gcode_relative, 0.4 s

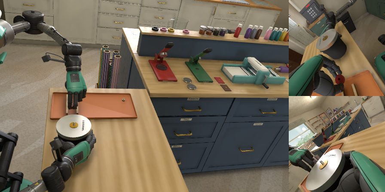R 398 -86 929, -24 94 -26, 97 25 1, 96, tips 15 -13 122, 21 111 122, 4 108 126, -13 107 122, -28 101 103. L 384 96 937, -1 0 -100, -19 98 0, 21, tips 15 -27 125, 24 -62 126, 6 -63 125, -10 -41 61, -21 -40 55. Camera 398 -789 1622, 26 79 -56, 97 -19 17

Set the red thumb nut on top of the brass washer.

T1 G91 G1 X0.0 Y0.0 Z0.0 A0.0 B0.0 C0.0 S92.0
T2 G91 G1 X2.0 Y-20.8 Z27.9 A0.1 B0.0 C15.8 S6.2
T2 M100 (ring) -0.9 0.1 -0.7
T2 M100 (little) -0.3 0.0 -1.0
